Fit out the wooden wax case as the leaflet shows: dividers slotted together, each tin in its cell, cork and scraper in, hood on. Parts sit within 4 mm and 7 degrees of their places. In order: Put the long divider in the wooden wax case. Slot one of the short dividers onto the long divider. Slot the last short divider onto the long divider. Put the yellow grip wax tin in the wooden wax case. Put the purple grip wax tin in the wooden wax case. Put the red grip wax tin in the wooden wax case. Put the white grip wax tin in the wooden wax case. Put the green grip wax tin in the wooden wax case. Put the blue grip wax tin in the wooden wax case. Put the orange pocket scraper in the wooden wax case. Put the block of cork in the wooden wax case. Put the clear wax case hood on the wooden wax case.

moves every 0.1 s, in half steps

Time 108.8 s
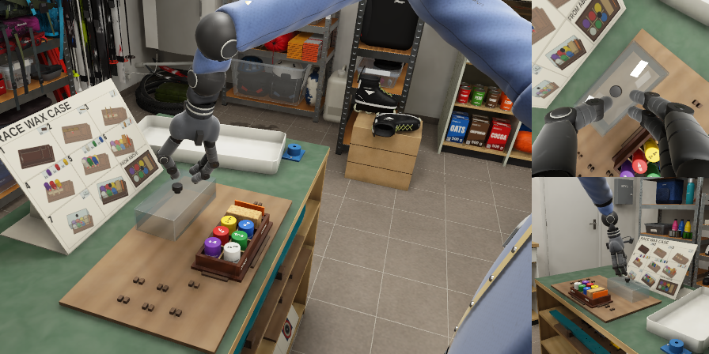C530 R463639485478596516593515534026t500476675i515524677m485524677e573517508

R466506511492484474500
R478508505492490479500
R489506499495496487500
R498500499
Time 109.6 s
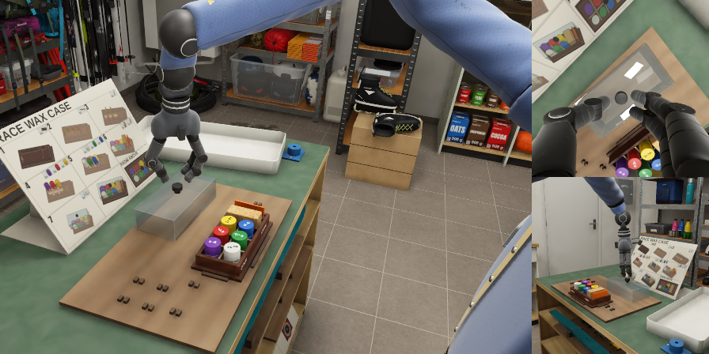C530 R457642487495599509590501543032t500472676i515526678m485526678e562519501

hold
R499516497
R500532496500498500500
R501536494
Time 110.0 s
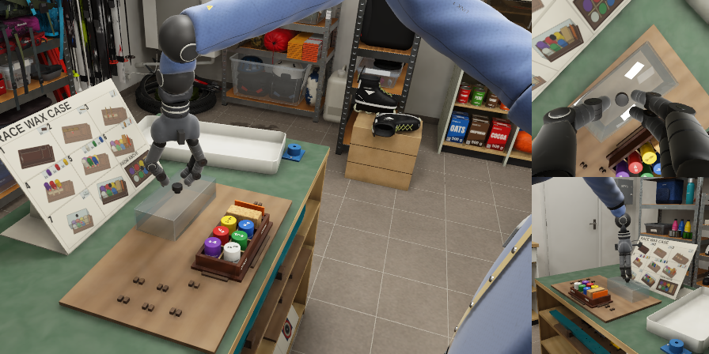C530 R457644487495599509590501543032t500472676i515527678m485526678e561521501

R501524494
R503512495
R503502495
hold
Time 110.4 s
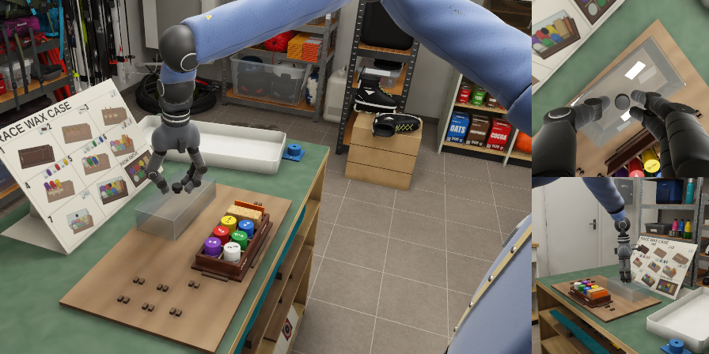C530 R457649486495599509590501544032t500472676i515527678m485526678e561523502

hold
R500496500t500504500i500497500m500497500
R499496502503502499500i500496500m500496500
Rt500505500
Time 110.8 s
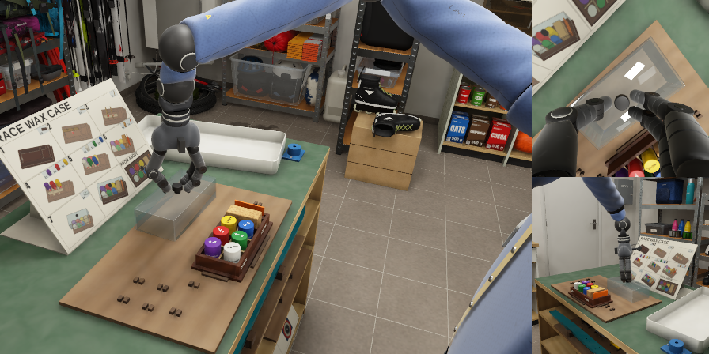C530 R457649487495599510590500543026t500476676i515524678m485524678e561523502

Rt500505500i500496500m500496500
R501498498500500500500t500504500i500496500m500496500
Rt500504500i500496500
Rt500504500i500496500m500496500
Rt500499500i500496500m500496500
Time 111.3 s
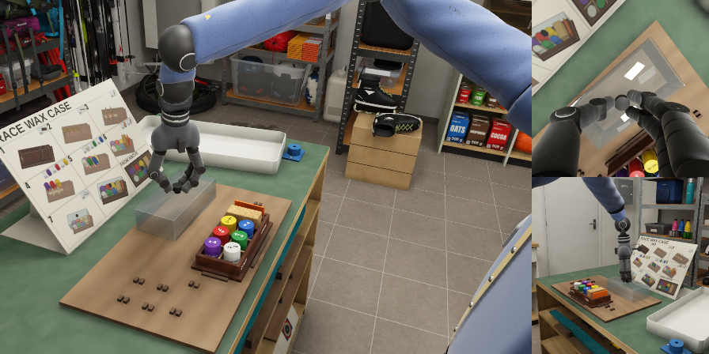C530 R457649487495599510590500543017t500480677i515520678m485520678e560523502

Rt500499500i500499500
Rt500504498i500498499m500499499
Rt500513496i500493498m500494498
R499494497t500519493i500489496m500490496
R502474496i500488496m500489496
R509452491i500487495m500488495
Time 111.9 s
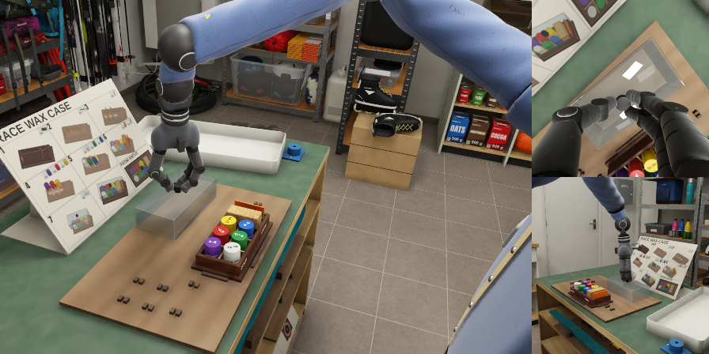C530 R457649487495599510590500543013t500483676i515518678m485518678e561522501

R530436474t500517493i500486495m500486495
R551430458500498500500t500517492i500485494
R569438444e545456508
R576452437500496500500e544462510
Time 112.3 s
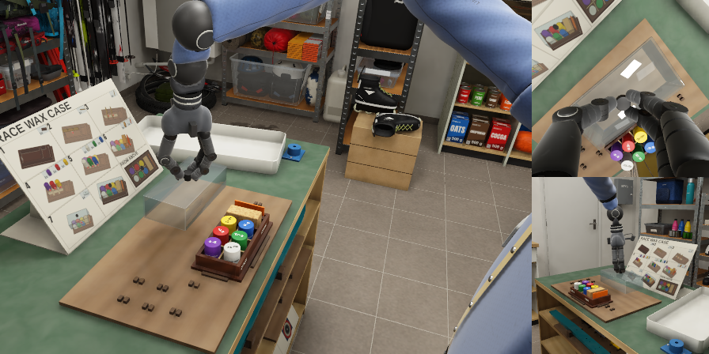C530 R464636481494599510590501544012t500483676i515518678m485518677e569513503

R580466434e541472512
R581474432499498497500e536478513
R581482432499498497500e534482512
R582488430499496497500e531486510
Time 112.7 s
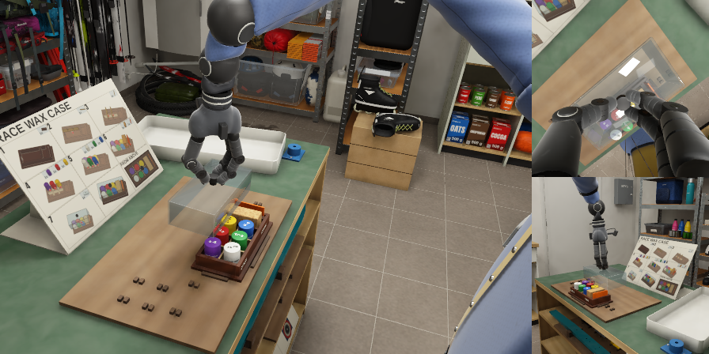C530 R481630468494599510589501546012t500483676i515518678m485518678e578506505

R572500441e522496510
R558510452499498497500e513504510
R533510472e504508506
Re500506504
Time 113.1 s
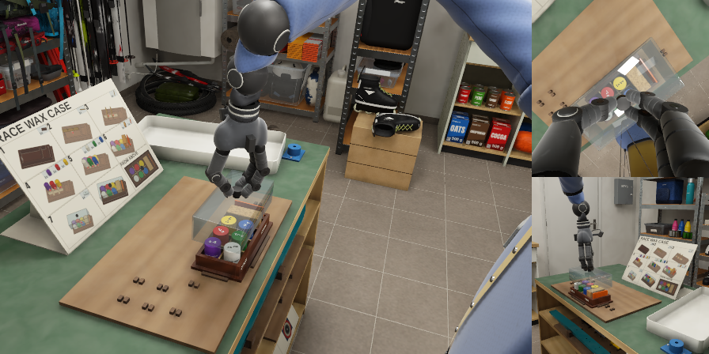C530 R495631457494599510588501547012t500483676i515518678m485518678e582505507

R500498496
hold
hold
hold
R497506496499500497500
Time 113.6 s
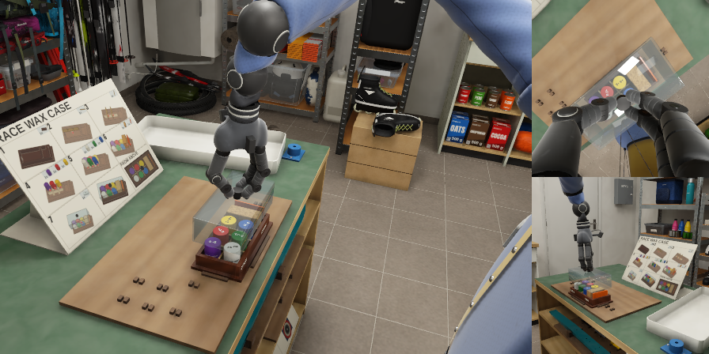C530 R495631456494599510588500547012t500483676i515518678m485518678e581506507

R495516497498498495500
R495522497498498495500
R499520497
R502520496
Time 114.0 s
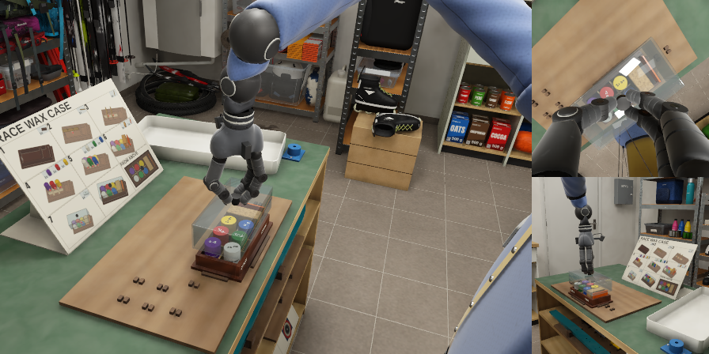C530 R494636456497600509588498548012t500483676i515518678m485518678e578509507

R502520496
R500520496t500516493m500485494
R499522497
R499526497e488516501
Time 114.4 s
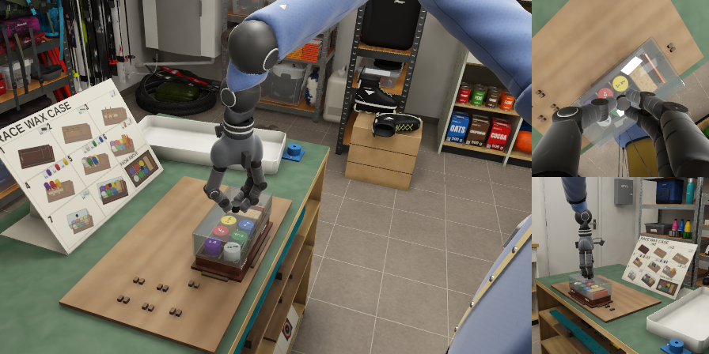C530 R494641456497600509588498548012t500483676i515518677m485518677e576512508

R502530496
R502524496
R501518498
R501506498
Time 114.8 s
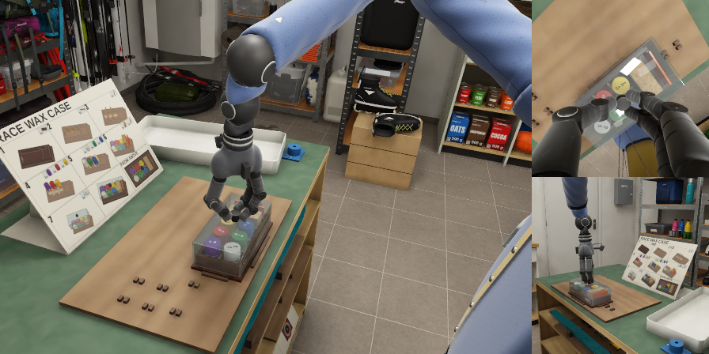C530 R494646456497600509588498548012t500483676i515518677m485518677e574515508

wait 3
Rt500508497i500493498m500493498
Rt500499500i500499500m500499500
R499496497t500499500i500501500m500501500
Rt500498500i500503500m500503500
Rt500497500i500504500m500504500
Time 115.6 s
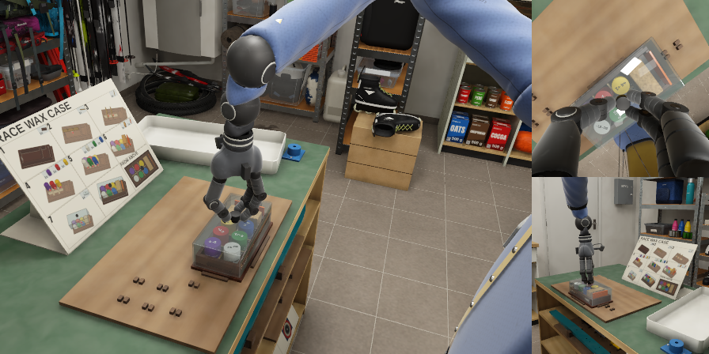C530 R494647456497600509588498548016t500481676i515519678m485519678e574515508

R502494496t500491500i500508500m500508500
R504476495504500502500t500483500i500518500m500518500
R507456494505498503500t500480500i500518500m500518500
R515438492514492509500
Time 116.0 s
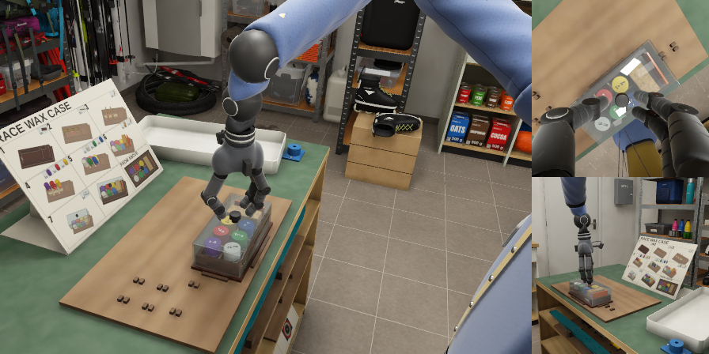C530 R495644456496599510588498548040t500469676i515531678m485531678e576512507

R526430488521486512500e525440476
R530426483524482516500e529432472
R530428483525482518500e529434472
R531432486525484518500e530440474
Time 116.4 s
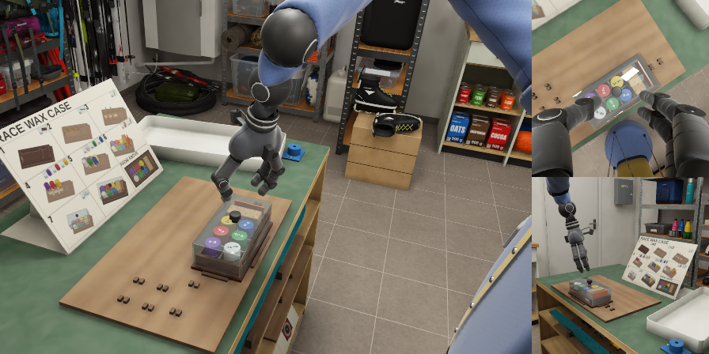C530 R500628454483595525581500558060t500458676i515540678m485541678e582498502

R531436486523484517500e530446474
R531438486522484519500e536436466
R530438488522484519500e540416448
R528448487518486517500e536428451
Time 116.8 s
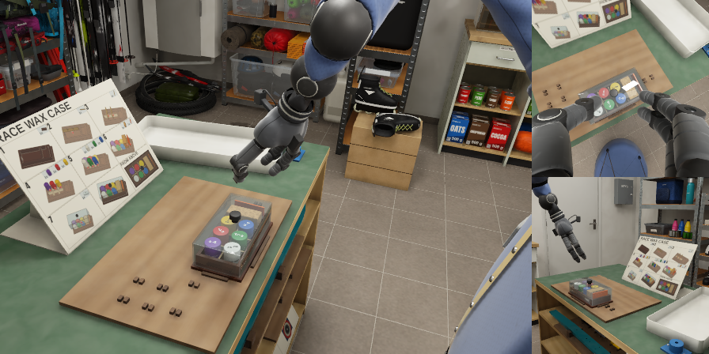C530 R506616453468588535575501566060t500458676i515540678m485541678e590483493

R522460486516488514500
R512478494
hold
R498500499500500500500
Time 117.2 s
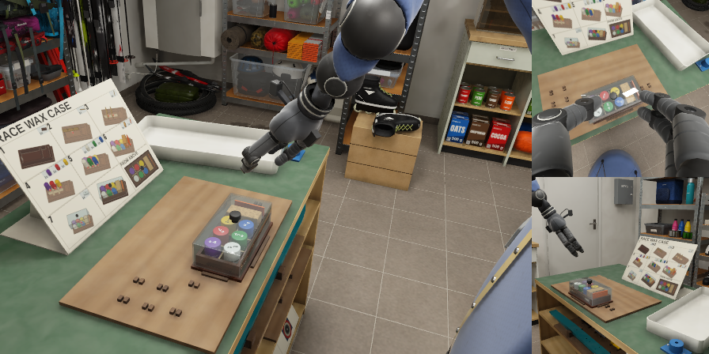C530 R509609451458582540570501571060t500458676i515540678m485541678e593477489

R500498496
hold
hold
hold
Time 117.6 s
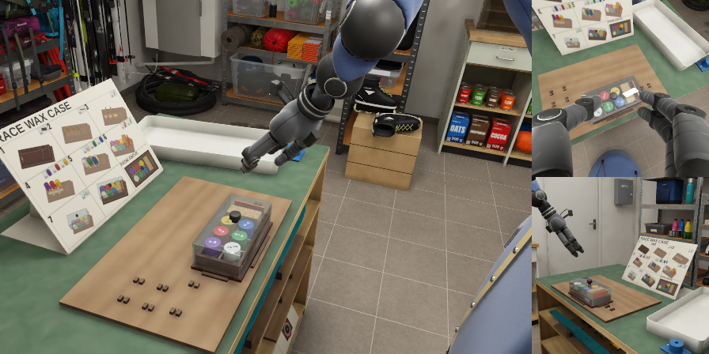C530 R509609451458582540570501572060t500458676i515540678m485541678e593476489

hold
hold
hold
hold
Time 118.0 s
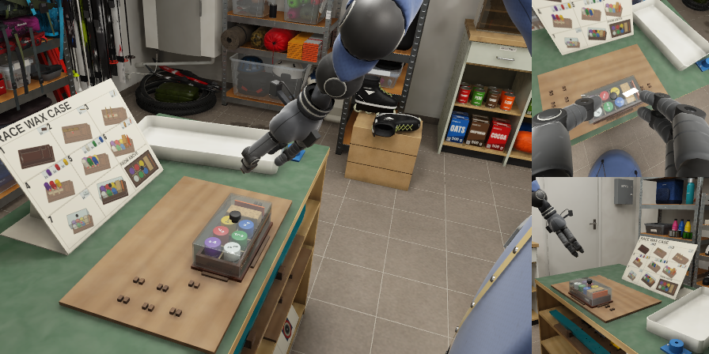C530 R509609451458582540570501572060t500458676i515540678m485541678e593476489

hold
hold
hold
hold
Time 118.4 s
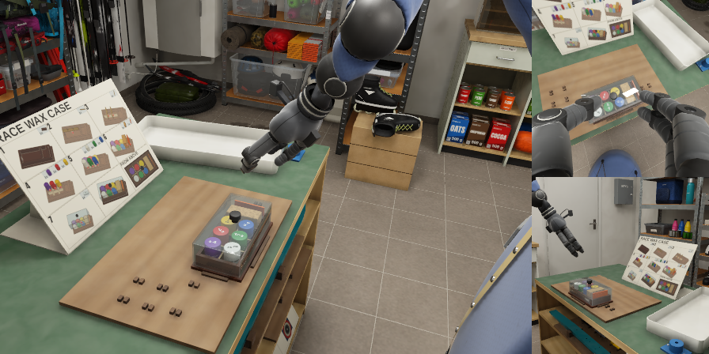C530 R509609451458582540570501572060t500458676i515540678m485541678e593476489

done
